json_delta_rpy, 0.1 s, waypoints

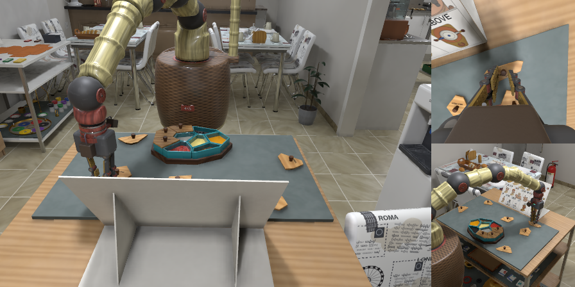R 817 -145 60, -1 1 -100, -17 -98 -1, 24. Base. Camera 1496 195 599, -87 -4 -48, -7 100 3

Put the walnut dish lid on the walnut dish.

{"arm": {"position": {"x": -0.1, "y": -0.2, "z": -7.6}, "rotation": {"roll": -0.5, "pitch": -0.1, "yaw": 0.5}}, "base": {"forward": 0.7, "left": -0.1, "turn_left": 0.0}}
